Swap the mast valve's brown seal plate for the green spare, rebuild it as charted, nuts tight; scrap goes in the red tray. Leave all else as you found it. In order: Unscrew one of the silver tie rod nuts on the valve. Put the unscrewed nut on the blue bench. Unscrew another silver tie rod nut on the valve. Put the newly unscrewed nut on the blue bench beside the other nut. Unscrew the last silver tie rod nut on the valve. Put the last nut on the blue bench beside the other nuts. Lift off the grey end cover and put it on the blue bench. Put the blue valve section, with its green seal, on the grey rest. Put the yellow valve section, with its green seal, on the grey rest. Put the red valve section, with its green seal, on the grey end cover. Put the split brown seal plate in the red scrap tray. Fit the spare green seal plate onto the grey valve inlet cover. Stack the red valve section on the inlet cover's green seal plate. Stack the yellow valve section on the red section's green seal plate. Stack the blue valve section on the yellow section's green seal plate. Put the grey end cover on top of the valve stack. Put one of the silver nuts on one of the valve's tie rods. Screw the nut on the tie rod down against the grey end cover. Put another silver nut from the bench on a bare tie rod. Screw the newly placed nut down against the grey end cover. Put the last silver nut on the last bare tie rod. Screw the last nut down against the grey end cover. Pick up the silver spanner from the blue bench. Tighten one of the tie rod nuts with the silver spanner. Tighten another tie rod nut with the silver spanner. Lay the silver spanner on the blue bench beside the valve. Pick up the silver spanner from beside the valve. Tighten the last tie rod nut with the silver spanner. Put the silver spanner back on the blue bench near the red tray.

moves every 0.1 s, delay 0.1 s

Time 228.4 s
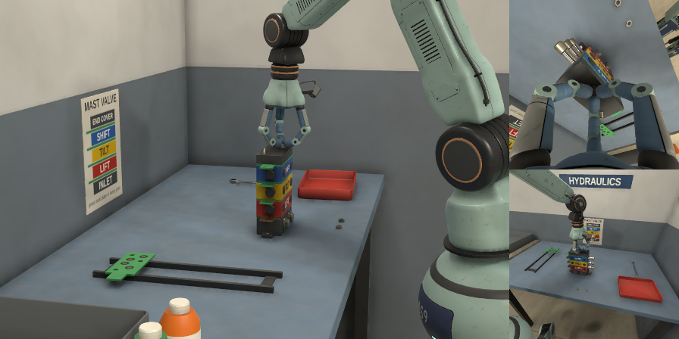C513 R514582665497600503530504405007t500489633i510506633m490506633e563483600

R501501500500488499500t500499500i501501500m499501500
Rt500497500i503502500m497502500
R500500500t500495500i505503500m495503500
Rt500494500m494503500
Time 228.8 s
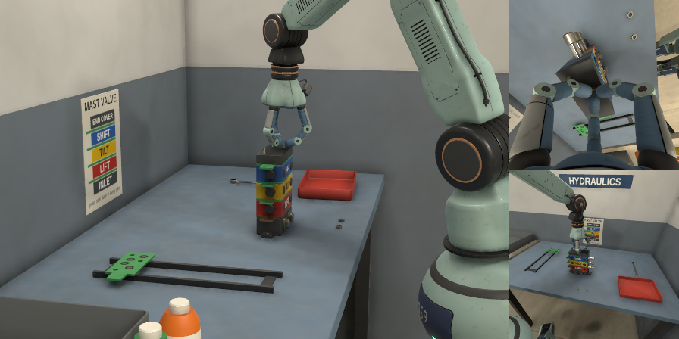C513 R514582665498600503540504409013t500486633i513507632m488507633e563483600

Rt500497500m497502500
hold
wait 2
R500499500500504500500
R500499500500524501500
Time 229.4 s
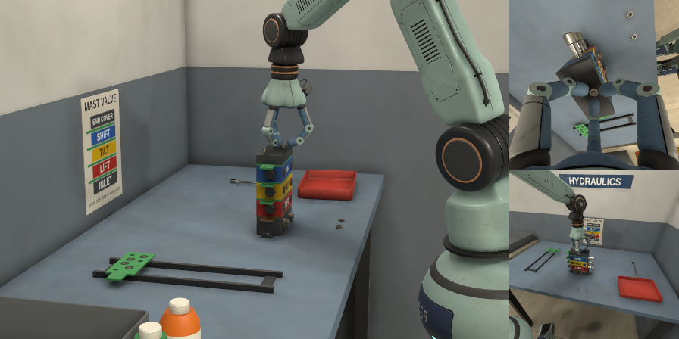C513 R514582665498600503539504408019t500483633i515509633m485509633e563483600

R500499500500545502500
R500499500499554502500
R500499500499558502500
R500500500499558502500
